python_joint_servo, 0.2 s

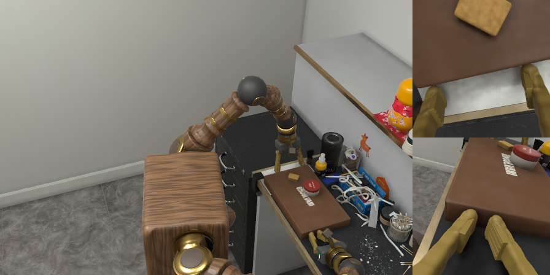R joints 101 36 56 96 7 -42 69, 441 -13 70, -19 92 -34, 98 20 0, 12. L joints 144 -5 -28 113 49 -43 45, 427 331 76, 11 -17 -98, -97 -25 -7, 88. Torso joints 136. Camera 21 -997 1286, 5 79 -62, 100 -8 -2
right.servo_j([1.755, 0.624, 0.981, 1.672, 0.126, -0.735, 1.200])
right.gripper.move(0.012)
left.servo_j([2.520, -0.080, -0.484, 1.980, 0.851, -0.752, 0.787])
left.gripper.move(0.088)
torso.move(0.136)

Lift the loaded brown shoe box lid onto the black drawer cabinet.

right.servo_j([1.749, 0.601, 0.988, 1.672, 0.134, -0.713, 1.200])
left.servo_j([2.519, -0.094, -0.466, 1.986, 0.862, -0.742, 0.798])
